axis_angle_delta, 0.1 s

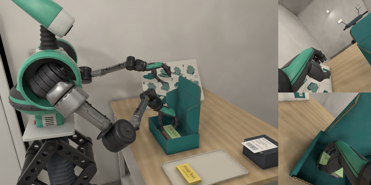R 522 3 41, 0 0 -100, 100 0 0, 44, tips 15 17 125, 21 76 126, 4 76 125, -13 77 122, -27 71 109. L 596 205 240, 56 -7 -83, -82 7 -56, 40, tips 15 -19 124, 21 -74 125, 4 -74 126, -12 -75 121, -27 -76 109. Base. Camera 117 -972 624, 24 91 -35, 96 -28 -5

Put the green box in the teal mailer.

right position: 0.0 0.0 -0.7; rotation: 0.11 -0.86 -0.49 0.1; gripper: 2.9; thumb: 0.1 3.2 -0.9; index: -0.1 -1.9 -0.4; middle: 0.0 -1.1 -0.3; ring: 0.1 -0.4 0.0; little: 0.0 0.0 0.0
left position: 0.0 0.0 0.0; gripper: 4.0; thumb: 0.0 0.0 0.0; index: 0.0 0.0 0.0; little: 0.0 0.0 0.0
base: 0.0 0.0 0.0
